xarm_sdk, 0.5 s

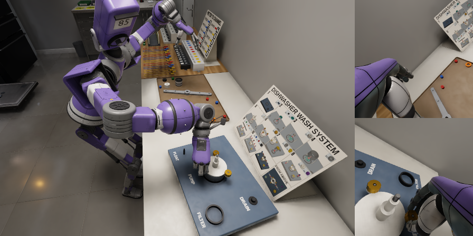R 533 -406 105, 0 0 -100, 2 -100 0, 17, tips 12 29 124, 23 60 125, 6 61 125, -10 40 60. L 419 239 333, 0 0 -100, -100 0 0, 96, tips 15 12 123, 21 -106 124, 4 -106 125, -13 -107 122. Base. Camera 481 -821 730, -8 74 -66, 99 10 -1
right.set_servo_cartesian([532.6, -405.8, 104.8, -180.0, 0.1, 1.0])
right.set_gripper_position(147)
right.move_thumb(12.1, 28.8, 124.0)
right.move_index(23.4, 60.0, 124.6)
right.move_middle(6.0, 60.8, 124.8)
right.move_ring(-9.9, 40.0, 59.9)
left.set_servo_cartesian([418.9, 239.0, 333.0, 179.9, 0.0, -89.9])
left.set_gripper_position(850)
left.move_thumb(15.1, 12.0, 123.1)
left.move_index(21.1, -105.7, 124.2)
left.move_middle(4.0, -106.2, 125.3)
left.move_ring(-12.5, -106.9, 121.6)
base.move(0.0, 0.0, 0.0)

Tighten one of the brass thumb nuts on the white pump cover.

right.set_servo_cartesian([531.1, -408.5, 104.7, -180.5, 0.0, -16.7])
right.set_gripper_position(3)
right.move_thumb(19.7, 59.0, 111.9)
right.move_index(21.5, 49.7, 120.4)
right.move_middle(5.2, 49.0, 119.2)
right.move_ring(-9.9, 41.8, 55.9)
left.set_servo_cartesian([418.6, 238.4, 333.3, 179.9, 0.0, -89.9])
